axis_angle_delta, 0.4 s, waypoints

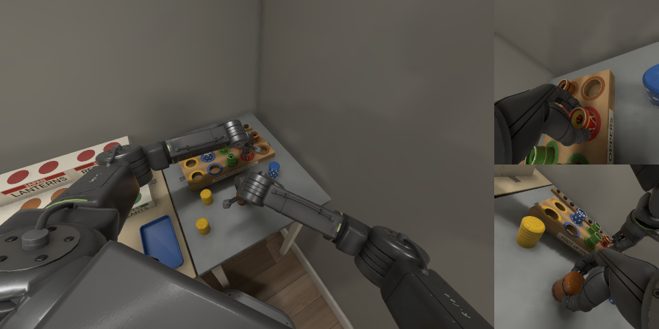R 429 172 44, 0 0 -100, 77 63 0, 38, tips 13 13 104, 20 63 105, 5 64 106, -8 34 56, -18 33 50. L 613 226 51, 0 3 -100, -100 -4 0, 30, tips 13 -17 104, 20 -60 105, 5 -60 105, -9 -35 47, -18 -35 43. Base. Head 22 51. Camera 125 30 618, 59 24 -78, 37 -93 0

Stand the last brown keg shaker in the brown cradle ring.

right position: 0.0 0.0 0.0; gripper: 2.1; thumb: 0.1 1.5 -0.2; index: -0.1 -0.7 -0.1; middle: 0.0 -0.7 -0.2; ring: 0.0 0.0 -0.2; little: 0.1 0.0 -0.2
left position: 0.0 0.1 -0.2; rotation: 0.19 -0.89 -0.40 0.1; gripper: 1.6; thumb: 0.2 -2.2 -0.6; index: -0.1 1.2 -0.3; middle: 0.0 1.1 -0.4; ring: 0.0 0.0 0.0; little: 0.0 0.0 0.0
base: 0.0 0.0 0.0
head: -0.1 0.0
